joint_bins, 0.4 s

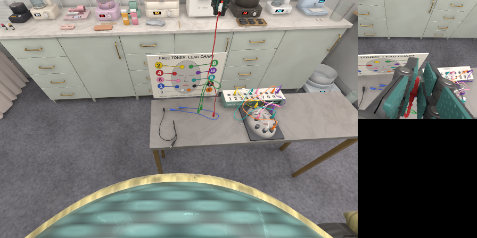R joints 137 39 66 116 85 80 89, 727 -133 601, 61 -17 -77, -27 -96 0, 11. Torso joints 790. Base. Camera 124 -1 809, 60 0 -80, 0 -100 0

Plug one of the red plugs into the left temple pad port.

128 128 128 128 128 128 128 4 128 128 128 128
